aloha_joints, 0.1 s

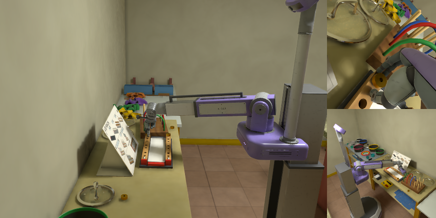R joints 22 81 158 -34 -65 70, 665 -339 900, -1 1 -100, 15 -99 -2, 38, tips 15 21 122, 24 74 123, 6 74 123, -8 29 71, -18 30 63. Torso joints 707. Base. Camera 596 1578 1659, -2 -96 -29, -100 1 2
[0.380, 1.406, 0.158, -0.599, -1.136, 1.218, 0.41, 0.015, 0.021, 0.122, 0.024, 0.074, 0.123, 0.006, 0.074, 0.123, -0.008, 0.029, 0.071, -0.018, 0.030, 0.063, 0.707, 0.000, 0.000, 0.000]

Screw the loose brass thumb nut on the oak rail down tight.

[0.453, 1.396, 0.124, -0.367, -0.841, 0.620, 0.41, 0.016, 0.021, 0.122, 0.024, 0.074, 0.123, 0.006, 0.075, 0.123, -0.008, 0.030, 0.074, -0.017, 0.031, 0.066, 0.707, 0.000, 0.000, 0.000]
